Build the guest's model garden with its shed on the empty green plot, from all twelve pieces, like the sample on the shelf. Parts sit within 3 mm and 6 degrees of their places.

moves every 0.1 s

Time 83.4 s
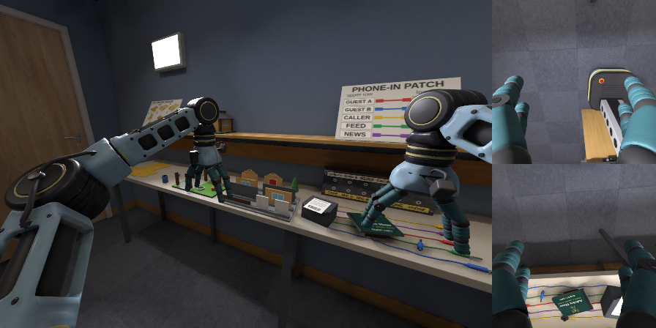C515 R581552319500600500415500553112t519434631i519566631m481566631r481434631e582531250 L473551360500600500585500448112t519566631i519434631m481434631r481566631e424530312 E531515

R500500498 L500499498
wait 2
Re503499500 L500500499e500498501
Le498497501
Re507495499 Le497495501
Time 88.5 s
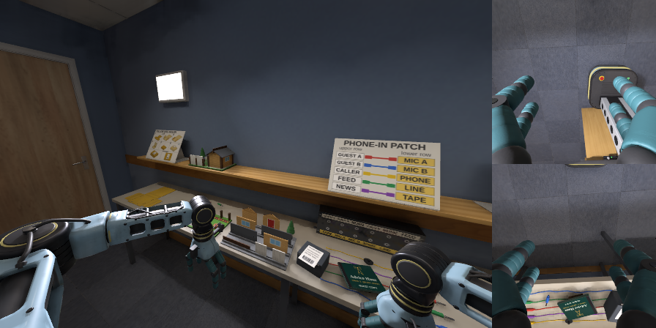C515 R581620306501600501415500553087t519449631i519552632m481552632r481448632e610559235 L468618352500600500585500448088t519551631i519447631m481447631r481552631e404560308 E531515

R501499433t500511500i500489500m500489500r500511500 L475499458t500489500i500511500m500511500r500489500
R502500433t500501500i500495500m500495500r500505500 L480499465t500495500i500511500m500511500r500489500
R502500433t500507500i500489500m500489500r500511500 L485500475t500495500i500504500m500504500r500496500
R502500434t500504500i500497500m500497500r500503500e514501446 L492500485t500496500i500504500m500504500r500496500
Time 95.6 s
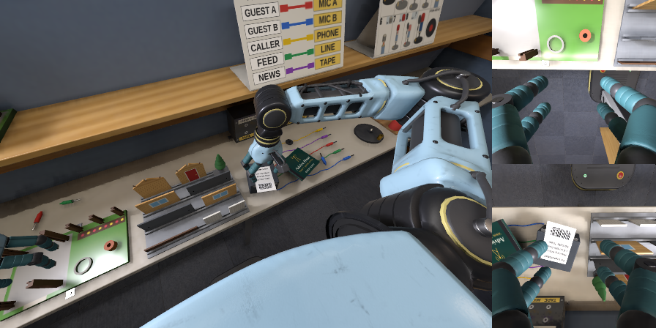C554 R513604319500600500410500457059t519462631i519538631m481538631r481462631e590544317 L383602257500600500590500543059t519538631i519462631m481462631r481538631e383553180 E474554

hold
hold
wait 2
R507503509501501500500t500509500i500491500m500491500r500509500
R513507521502503501500t500512500i500488500m500488500r500512500
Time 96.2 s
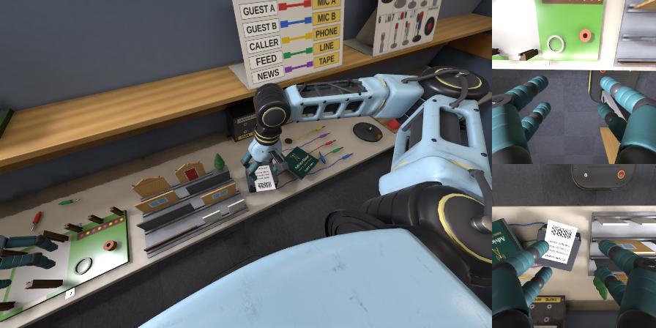C554 R514605321500600501410500457051t519466631i519534631m481534631r481466631e590545318 L383602256500600500590500544059t519538631i519462631m481462631r481538631e383553180 E474554

R521512535504505501500t500512500i500488500m500488500r500512500
R527517545506507501500t500503499i500495499m500495499r500505499
R531522550508509501500t500512497i500482495m500482495r500518495
R533526552509510501500t500505499i500493498m500493498r500507498
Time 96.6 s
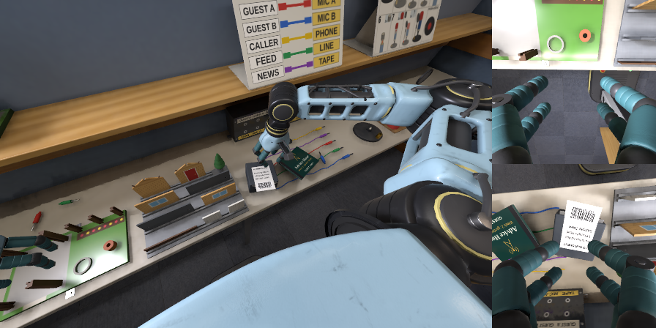C554 R523611337499600507406501465025t519479630i519520629m481520629r481480629e596548313 L383602256500600500590500544059t519538631i519462631m481462631r481538631e383553180 E474554

R534527552509510501500t500512497i500483495m500483495r500517495
R534527552509510501500t500497501i500505502m500505502r500494502
R534526552509510501500t500495502i500507503r500493503
R533525552509510502500
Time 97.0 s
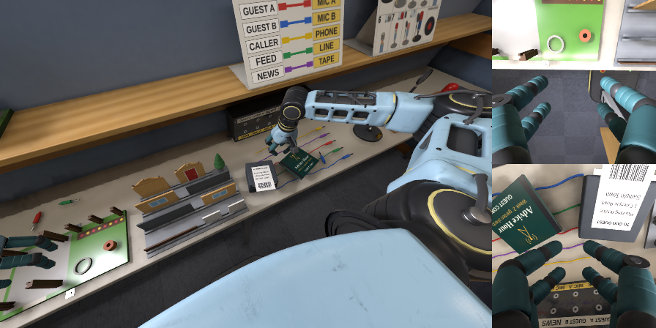C554 R534621356499599516403503477026t519478631i519520630m481520630r481480630e600550309 L383602256500600500590500544059t519538631i519462631m481462631r481538631e383553180 E474554

R533523554509510502500
R532521555509510502500e497501504
R532520556509510501500i500501500r500499500
R531520556510510501500
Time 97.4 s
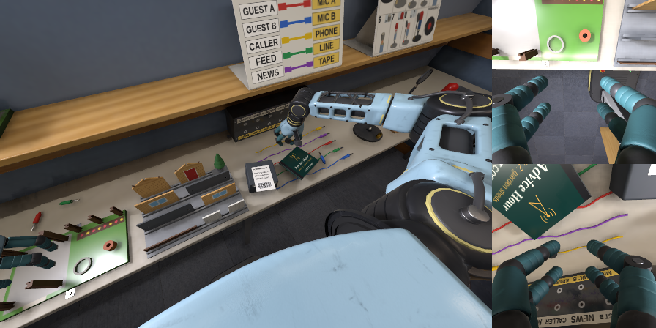C554 R545628375499597526401502489030t519477631i519523631m481522631r481477631e599552310 L383602256500600500590500544059t519538631i519462631m481462631r481538631e383553180 E474554

R530523554510510501500
R529527552510510501500m500501500
R526533549509510502500
R523538544509510502500
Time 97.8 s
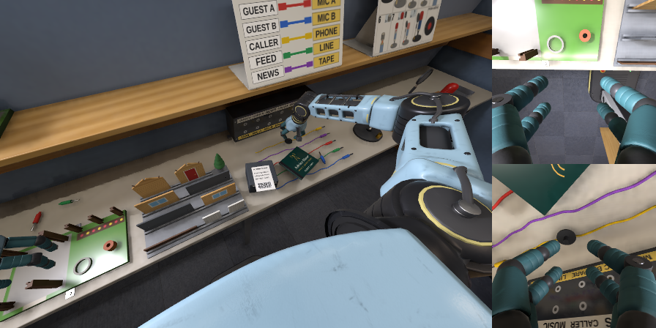C554 R555639394501594535400501501030t519477631i519523631m481523631r481477631e593555315 L383602256500600500590500544059t519538631i519462631m481462631r481538631e383553180 E474554

R517536533508508501500
R510529522506506500500
R505517511
R501508504
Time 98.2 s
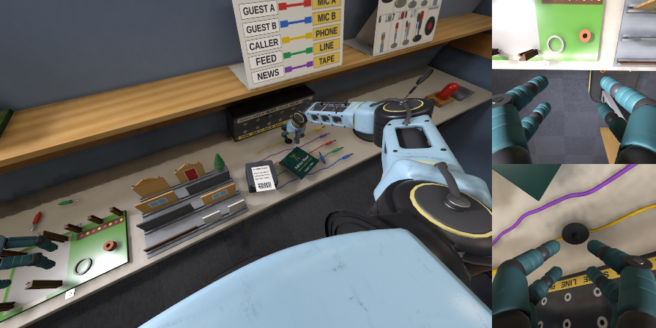C554 R559648401503592540400500507030t519477631i519523631m481523631r481477631e586560319 L383602256500600500590500544059t519538631i519462631m481462631r481538631e383553179 E474554

hold
hold
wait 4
R500499499
hold
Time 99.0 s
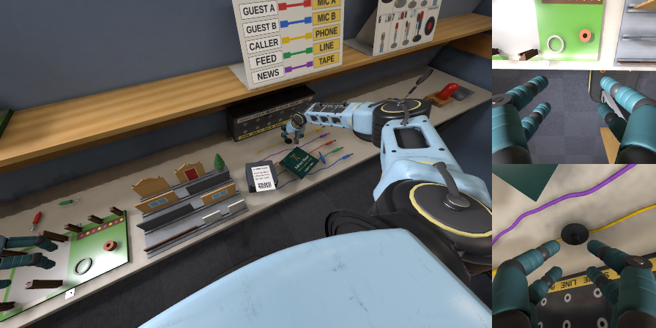C554 R558648402503591540400500508030t519477631i519523631m481523631r481477631e586561319 L383602256500600500590500544059t519538631i519462631m481462631r481538631e383553180 E474554

hold
R500505503t500505500i500495500m500496500r500505500
R499511507
R500515509t500505500i500495500m500496500r500505500
R500515508t500505500i500495500m500496500r500505500
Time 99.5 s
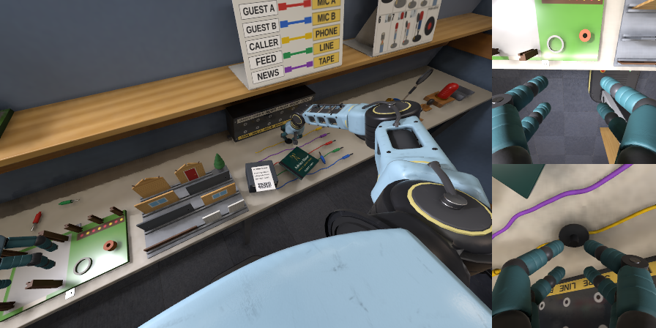C554 R558652404503591540400500507021t519481631i519519631m481520631r481481631e582563320 L383602256500600500590500544059t519538631i519462631m481462631r481538631e383553180 E474554

R500510505501500501500t500505500i500495500m500496500r500505500
Rt500505500i500495500m500496500r500505500
Rt500505500i500495500m500496500r500505500
Rt500505500i500495500m500496500r500505500
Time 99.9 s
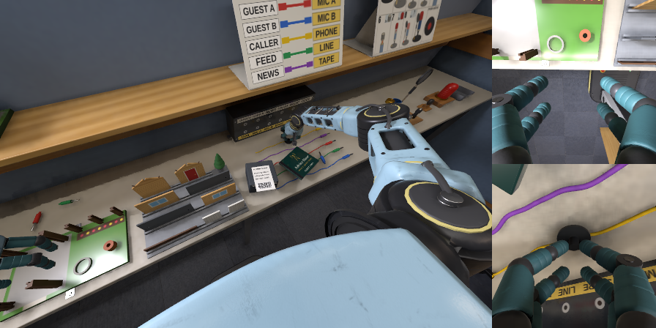C554 R558654405503591541400499507010t519487631i519513631m481515631r481487631e580565321 L383602256500600500590500544059t519538631i519462631m481462631r481538631e383553180 E474554

Rt500500499i500499500m500496500r500505500
Rt500499500m500496501r500505500
Rm500496501r500505500
Rm500495500r500505500
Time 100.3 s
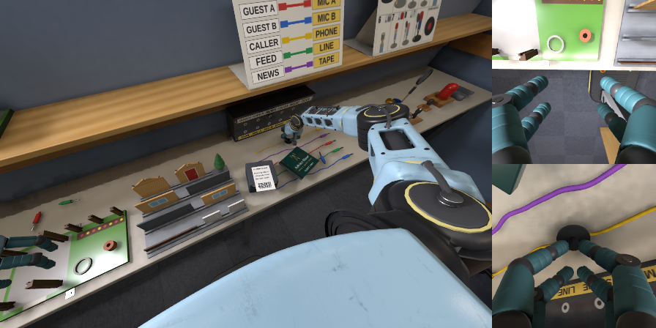C554 R558654406503591541400499507010t518487631i519513631m481511631r481493631e580565321 L383602256500600500590500544059t519538631i519462631m481462631r481538631e383553180 E474554

Rm500494500
Rt500502499i500496498m500496498r500503498
Rt500506497i500490496m500491495r500508495
R501499499t500510496i500484493m500486492r500514492
R501490497t500511496i500483493m500485492r500515492
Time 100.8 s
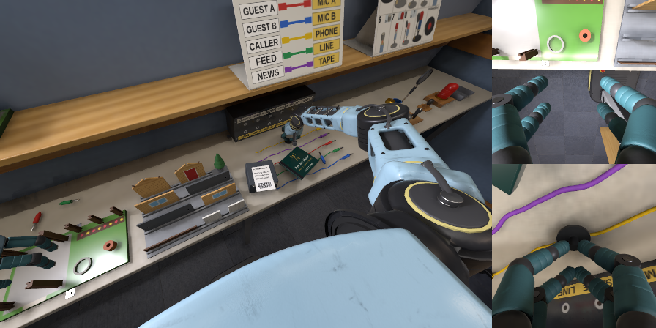C554 R558654405503591541400500507007t518488630i519511631m481507630r481495630e580565321 L383602256500600500590500544059t519538631i519462631m481462631r481538631e383553180 E474554

R502479494499500500500t500509497i500486494m500488494r500512494e511485498
R505466485497500500500t500505498i500492497m500493497r500508497
R509458476496500500500m500494497r500507497
R512454467495500500500t500506498i500490496m500492496r500509496
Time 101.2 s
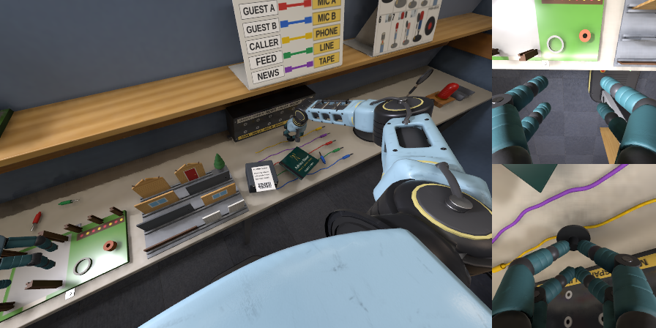C554 R560645401503592539400500508007t518488631i519511631m481507630r481495631e588558318 L383602256500600500590500544059t519538631i519462631m481462631r481538631e383553179 E474554

R515455461495500501500t500507497i500489495m500490495r500510495
R517459457494500501500t500508497i500487495m500488495r500512494
R518462454494500500500t500509496i500486494m500487494r500513493
R518464453494500500500t500510496i500484493m500486493r500515492
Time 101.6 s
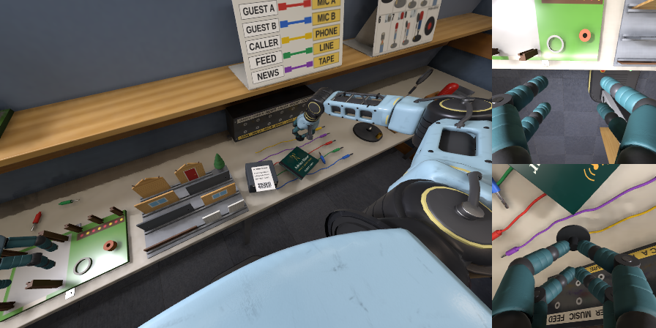C554 R565630387502594534400500508007t518488630i519511631m481507630r481496630e602553307 L383602256500600500590500544059t519538631i519462631m481462631r481538631e383553180 E474554

R519465452494500500500
R520465452494500501500
R520465452494500501500
R519466452494500501500
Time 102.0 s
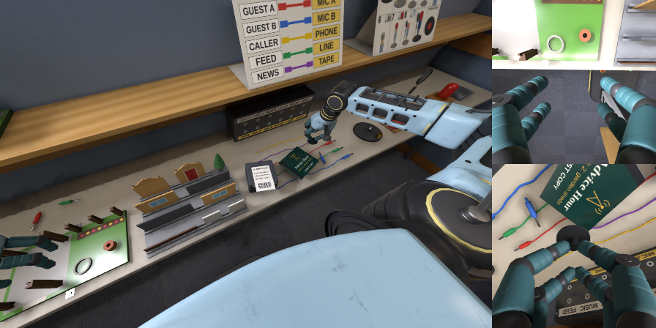C554 R572618370502596528400500508007t518488630i519511631m481507630r481496630e612551292 L383602256500600500590500544059t519538631i519462631m481462631r481538631e383553180 E474554

R518468455494500500500e516503461
R515474463495500500500e512504468
R511481472496499500500e507506477
R506489483e504502487
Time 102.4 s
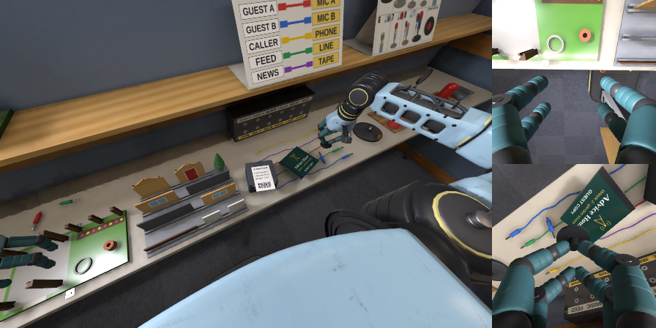C554 R577608357501597523400500508007t518488630i519511631m481507630r481496630e617552280 L383602257500600500590500544059t519538631i519462631m481462631r481538631e383553180 E474554

R503495492498500500500e501501496
hold
Rt500506498i500489496m500490496r500510496
Rt500504499i500493497m500494497r500506497
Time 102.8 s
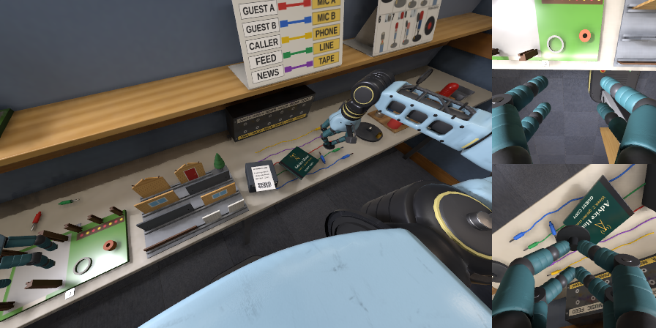C554 R578607355502598522400500508007t518488630i519511631m481507630r481496630e618552279 L383602257500600500590500544059t519538631i519462631m481462631r481538631e383553180 E474554

hold
Rm500494497r500506497 B501505500
B502513500
B503521500
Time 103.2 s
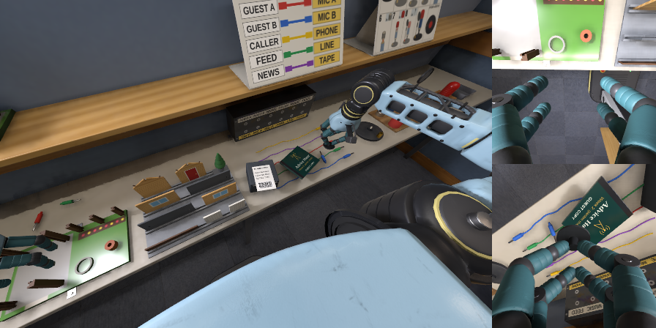C554 R577608355501598521400499508008t518488631i519511631m481507630r481495630e616552278 L382602256500600500590500544059t519538631i519462631m481462631r481538631e381553180 E474554

B504530500
B506538500
R498498498 B507545500
B508551500
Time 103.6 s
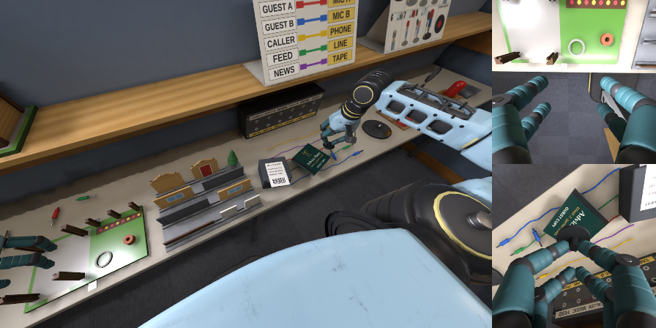C554 R577607355501598522400500508008t518488631i519511631m481507630r481495630e617552279 L382602256500600500590500544059t519538631i519462631m481462631r481538631e382553180 E474554

B509557500
B509561500
B509564500
B510566501
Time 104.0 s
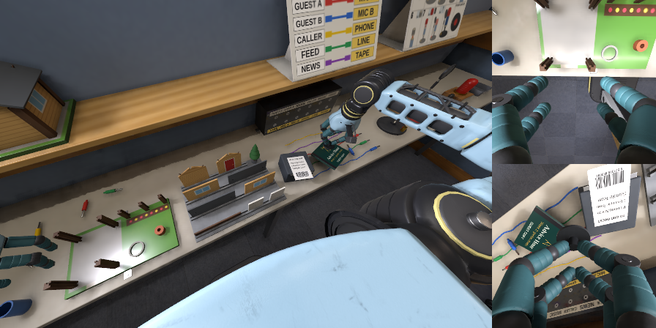C554 R577607355501598521400500508008t518488631i519511631m481507630r481495630e617552279 L383602256500600500590500544059t519538631i519462631m481462631r481538631e383553180 E474554

B511567501
B510567500
B510565500
B510562500
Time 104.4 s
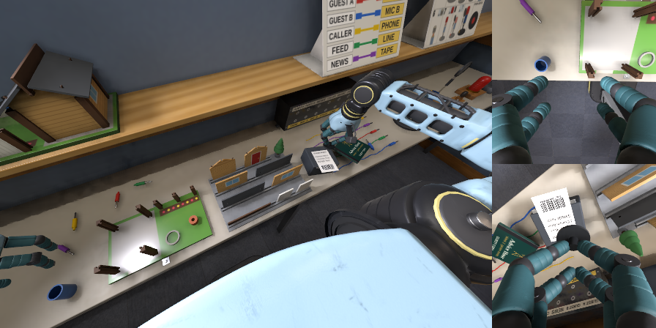C554 R578607355502598522400500508008t518488631i519511631m481507630r481495630e618552279 L383602257500600500590500544059t519538631i519462631m481462631r481538631e383553180 E474554

B509559500
B508554500
B507547500
B506540500
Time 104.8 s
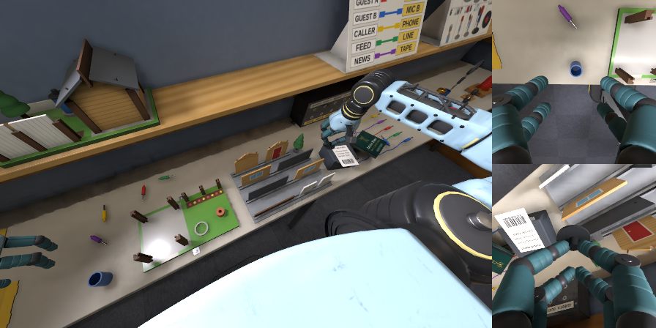C554 R578607355502598522400500508008t518488631i519511631m481507630r481495630e619552279 L383602257501600500590500544059t519538631i519462631m481462631r481538631e384553180 E474554

B505533500
B504525500
B502516500
B501507500
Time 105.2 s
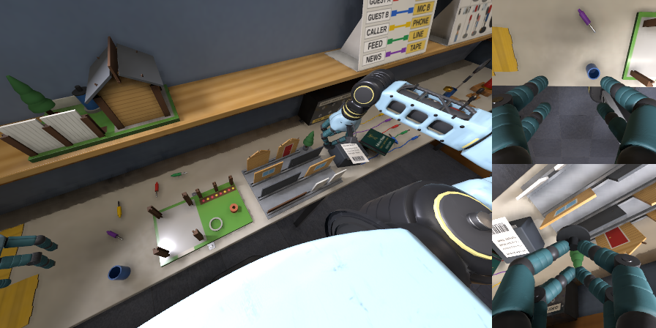C554 R578607355502598522400500508008t518488631i519511631m481507630r481495630e619552279 L383602257501600500590500544059t519538631i519462631m481462631r481538631e384553180 E474554

hold
hold
hold
hold
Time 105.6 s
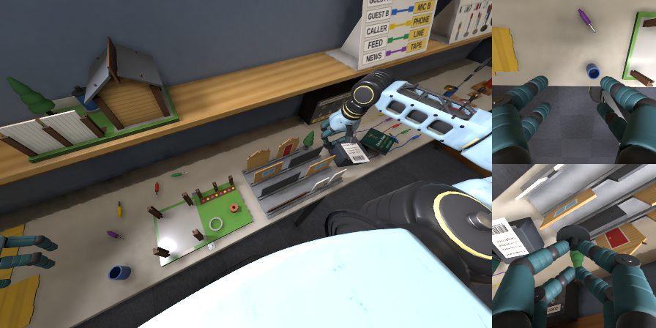C554 R577607355501598521400500508008t518488631i519511631m481507630r481495630e617552278 L383602256500600500590500544059t519538631i519462631m481462631r481538631e382553180 E474554

hold
L504510498500504500500t500498500i500503500m500503500r500497500
L511522498500508500500t500494499i500508499m500508499r500492499
L519535497500514500500t500498500i500504500m500504500r500496500
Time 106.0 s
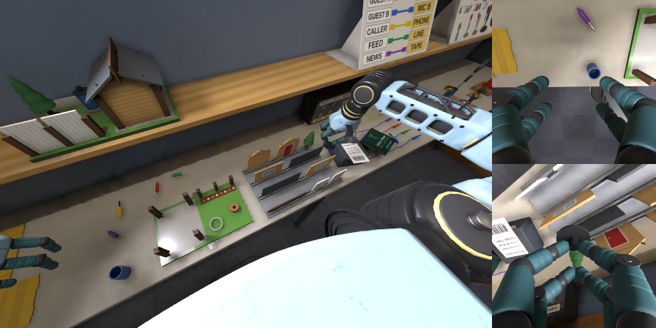C554 R578607355502598522400500508008t518488631i519511631m481507630r481495630e618552279 L384605256500600500592500540055t519536631i519465631m481465631r481535631e383553180 E474554

L523545496500518500500i500499500m500499500r500501500
L526552495501521500500
L527556495501522500500
L527556495501523499500
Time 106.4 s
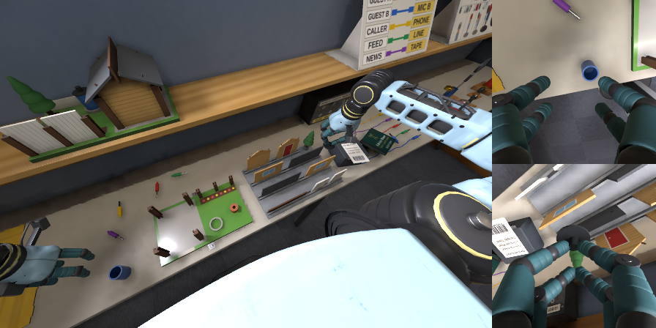C554 R578607355502598522400500508008t518488631i519511631m481507630r481495630e618552279 L392623255500600499598501518055t519535631i519465631m481465631r481536631e382553181 E474554

L526553495501522499500
L520544496501518499500
L514534496501513500500
L507520498
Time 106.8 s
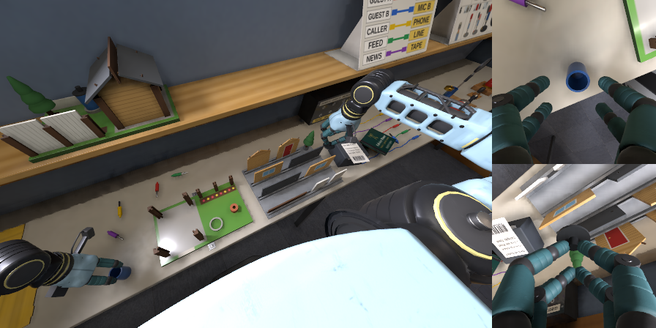C554 R578607355502598522400500508008t518488631i519511631m481507630r481495630e618552279 L400639254500600499600500495055t519535631i519464631m481464631r481536631e380552188 E474554

L503509498501503500500
hold
hold
hold
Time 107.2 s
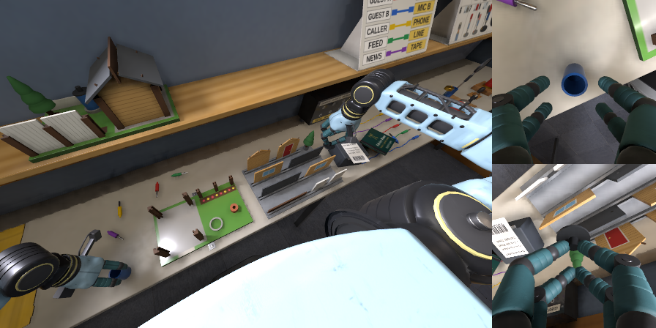C554 R578607355501598522400500508008t518488631i519511631m481507630r481495630e618552279 L401642254500600500600500492055t519535631i519464631m481464631r481536631e380553189 E474554

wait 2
L499500500
hold
L499500500
hold
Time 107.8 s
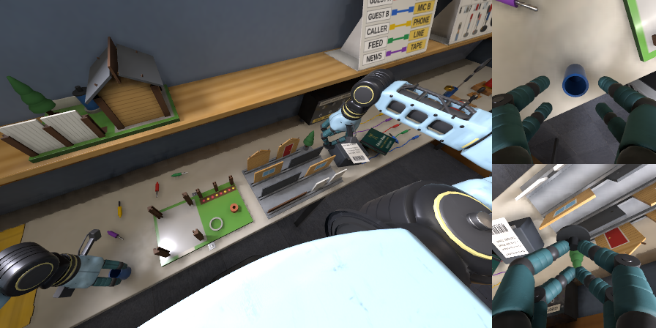C554 R578607355501598522400500508008t518488631i519511631m481507630r481495630e618552279 L400642254500600500600500492055t519535631i519464631m481464631r481536631e379553189 E474554

hold
hold
L501507498t500495500i500505500m500505500r500495500
L501514497
L501520497t500495500i500505500m500505500r500495500
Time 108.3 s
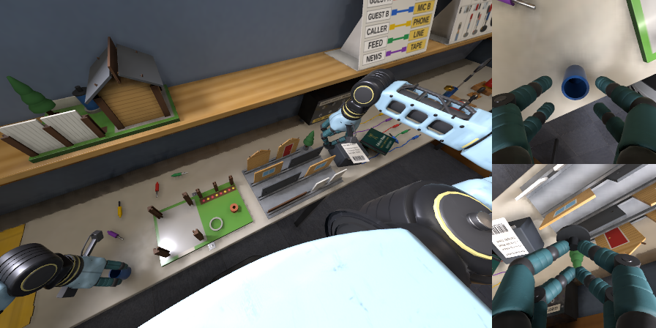C554 R578607355501598522400500508008t518488631i519511631m481507630r481495630e618552279 L400645254500600500600500492047t519531631i519468631m481468631r481532631e379553190 E474554

L501522497t500495500i500505500m500505500r500495500e499505509
L501521498t500495500i500505500m500505500r500495500e498506508
L501518498t500495500i500505500m500505500r500495500e499507507
L501512498t500495500i500505500m500505500r500495500
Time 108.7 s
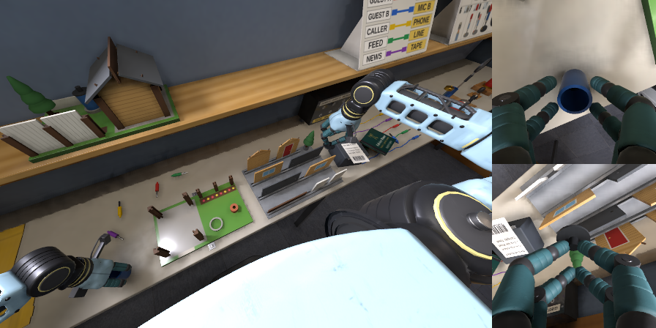C554 R578607355501598522400500508008t518488631i519511631m481507630r481495630e618552279 L401652253500600500600500492036t519526631i519473631m481473631r481527631e378555193 E474554

Lt500495500i500505500m500505500r500495500
L500501499t500495500i500505500m500505500r500495500
Lt500495500i500505500m500505500r500495500
Lt500495500i500505500m500505500r500495500
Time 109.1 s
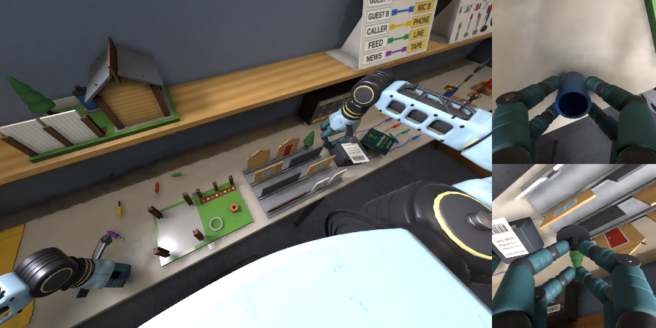C554 R578607355501598522400500508008t518488631i519511631m481507630r481495630e618552279 L401653253500600500600500492025t519520631i519479631m481479631r481522631e378555194 E474554

Lt500495500i500505500m500505500r500495500
Lt500495500i500505500m500505500r500495500
Lt500500499i500505500m500499500r500495500
Lt500501500i500499500m500499500r500495500
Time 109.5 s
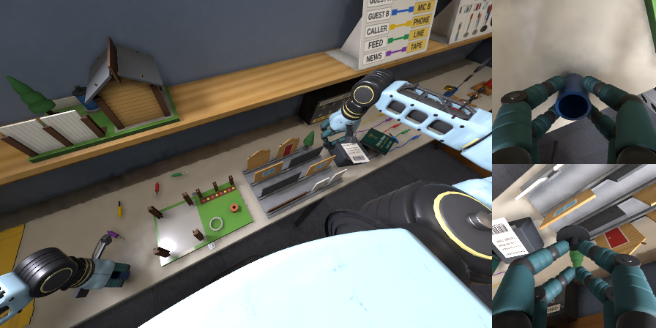C554 R578607355501598522400500508008t518488631i519511631m481507630r481495630e618552279 L401653253500600500600500492019t519517631i519482632m481481631r481517632e378555194 E474554

L501498500t500496499i500504499m500505499r500496499
L502490502t500491498i500511496m500512496r500490496
L505479506500501500500t500491497i500513495m500514495r500489495
L514469517500503500500r500489495
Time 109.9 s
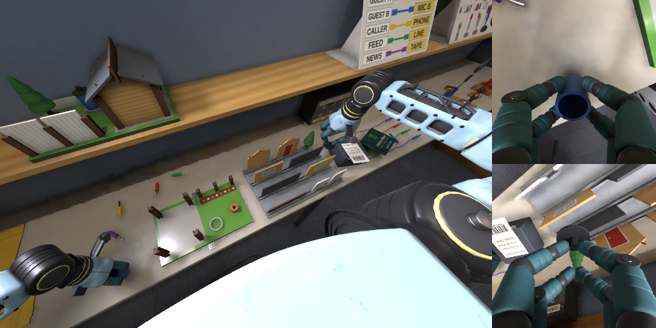C554 R578607355502598522400500508008t518488631i519511631m481507630r481495630e618552279 L402648255500600500600500492016t519515631i519483631m481483631r481515631e379555193 E474554

L523463527500505500500t500492497i500512496
L532462536500505500500t499491497i500514495m500514495r500488495
L537464539500505500500i500515494m500515494r500486494
L541469540500506499500t499490496i500516494m500516494
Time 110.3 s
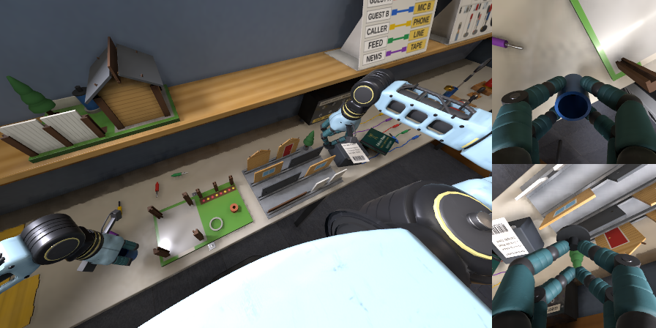C554 R578607355502598522400500508008t518488631i519511631m481507630r481495630e618552279 L413635267500600500599500486015t519514631i519484631m481483631r481514630e377553204 E474554

L544473539500506499500
L547478538500506499500r500486494
L551482537500505500500
L554488535500505500500
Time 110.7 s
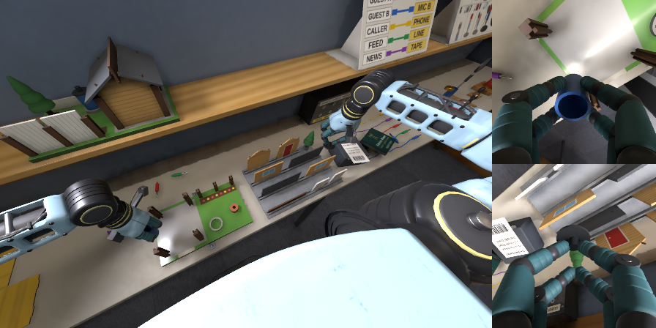C554 R578607355502598522400500508008t518488631i519511631m481507630r481495630e618552278 L429628281500600499598500479014t519514630i519484631m481483631r481514630e379551225 E474554

L556493533501505499500
L558499529501506499500
L560504525501506499500
L561511519501506499500
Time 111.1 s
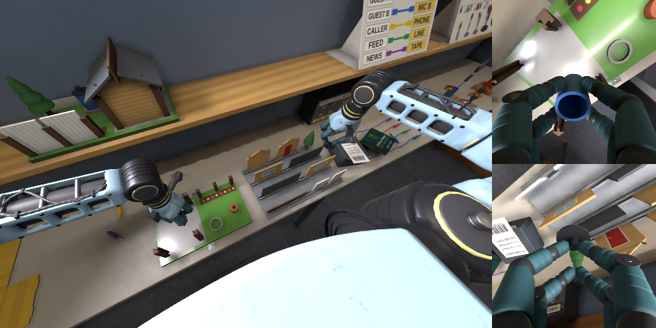C554 R578607355502598522400500508008t518488631i519511631m481507630r481495630e617552278 L450628291500600499596500472014t519514630i519484631m481483631r481514630e388553247 E474554

L560518512501505499500e540513546
L555527504501506499500
L547534496501506500500
L533535493501505499500
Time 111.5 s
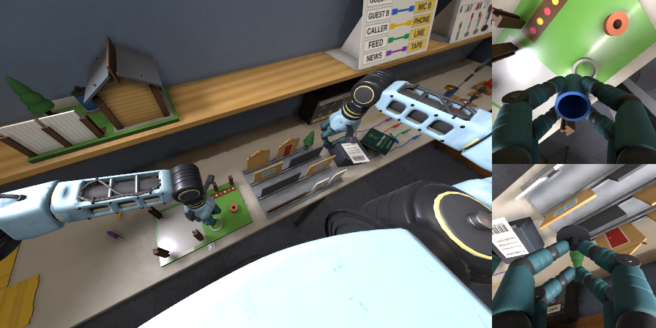C554 R577607355501598521400500508008t518488631i519511631m481507630r481495630e617552278 L469637293499600499594500465014t519514630i519484631m481483631r481514630e401559261 E474554

L519530493502504499500
L507520495
hold
Lt499492497i500513495m500513495r500489496
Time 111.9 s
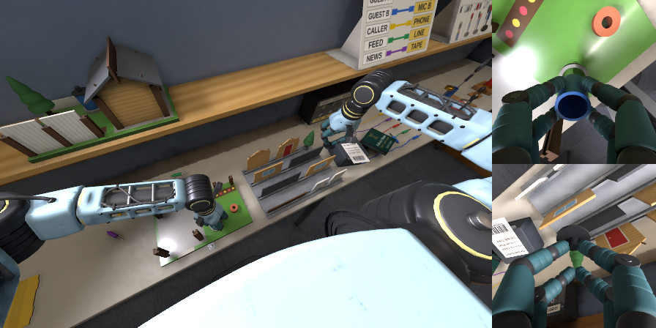C554 R577607355501598522400500508008t518488631i519511631m481507630r481495630e617552278 L472644292500600500593500463014t519514630i519484631m481483631r481514630e406564263 E474554

Lt499493498i500510496m500511496r500491497
hold
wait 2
L499500498
hold
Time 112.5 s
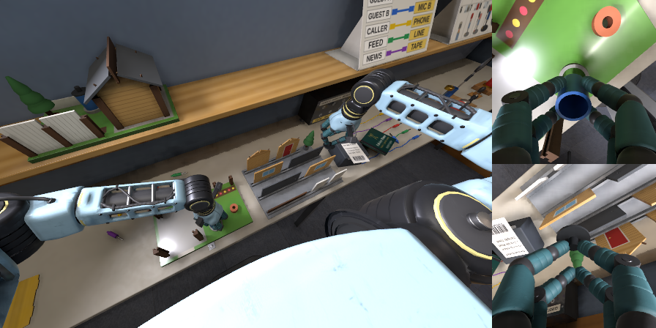C554 R577607355501598522400500508008t518488631i519511631m481507630r481495630e617552278 L472644292500600500593500463015t519515631i519484631m481483631r481515631e405564263 E474554

hold
hold
L500503500
L501506501
L501506501
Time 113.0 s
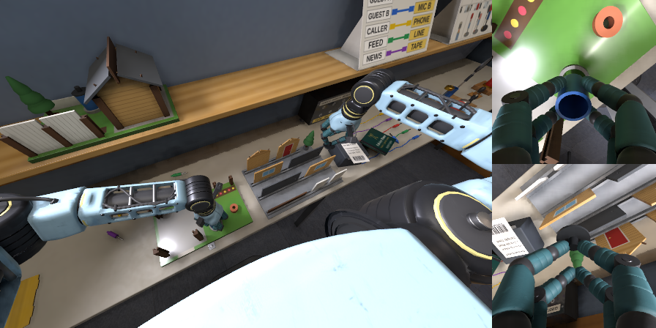C554 R577607355501598522400500508008t518488631i519511631m481507630r481495630e617552278 L472645292500600500593500463015t519515631i519484631m481483631r481515631e406564263 E474554

L501505500
L500504500501500499500
L500505499
L500505499
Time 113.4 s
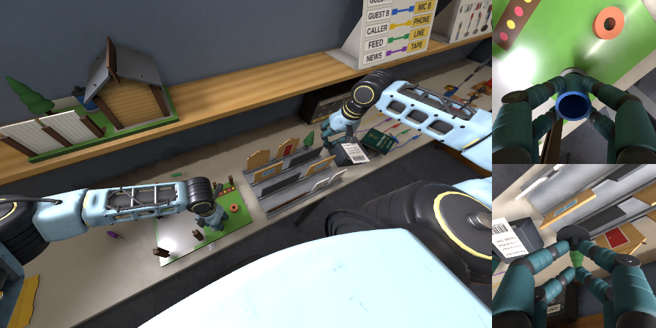C554 R577607355501598522400500508008t518488631i519511631m481507630r481495630e617552278 L472647292501600501593499463015t519515631i519484631m481483631r481515631e406565263 E474554

L500506499
L500506499
L500505499
hold
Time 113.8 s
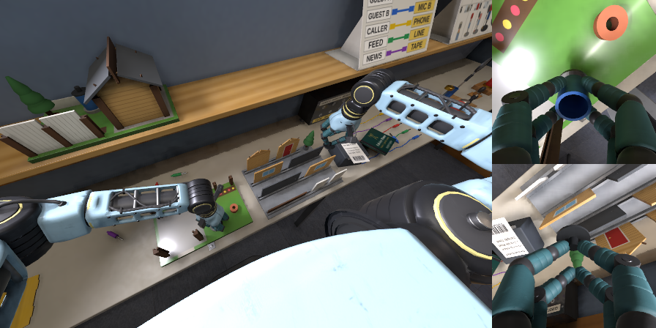C554 R577607355501598521400500508008t518488631i519511631m481507630r481495630e617552278 L472649293501600501593499463015t519515631i519484631m481483631r481515631e406567263 E474554

hold
hold
Ri499494498 Lt500494498i500508498m500508498r500493498
L499499499t500498499i500503499m500503499r500498499
Lt500501500i500499500m500499500r500501500
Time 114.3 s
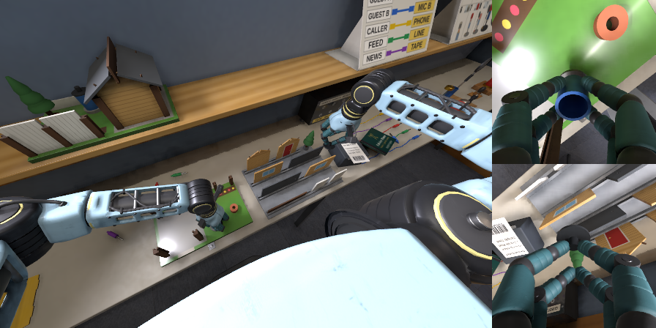C554 R577607355501598522400500508008t518488631i519512631m481507630r481495630e617552278 L472649293501600501593499463017t519515631i519483631m481483631r481516631e407567263 E474554

Lt500503500i500497500m500497500r500503500
Lt500505500i500495500m500495500r500505500
Lt499513500i500488500m500488500r500512500
Li500490500m500490500r500511500
